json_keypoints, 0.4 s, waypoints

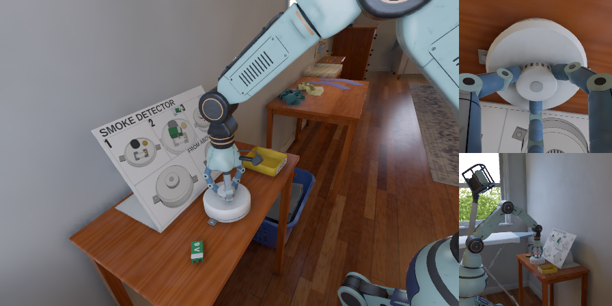R 482 156 56, -1 0 -100, 15 99 -1, 42, tips 0 -28 146, 26 14 146, -25 15 146. Camera 130 507 474, 59 -62 -51, -75 -66 -5
{"arm": {"points": [482.6, 156.4, 175.5, 477.1, 125.1, 55.7, 486.4, 186.6, 55.4], "thumb": [0.0, -28.2, 145.7], "index": [26.4, 14.2, 145.9], "middle": [-25.1, 15.0, 145.8]}}

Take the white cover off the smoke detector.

{"arm": {"points": [482.4, 156.9, 177.2, 479.3, 132.9, 57.3, 483.7, 179.9, 57.1], "thumb": [0.0, -7.6, 136.9], "index": [0.4, -0.8, 131.9], "middle": [-0.1, 0.4, 132.3]}}
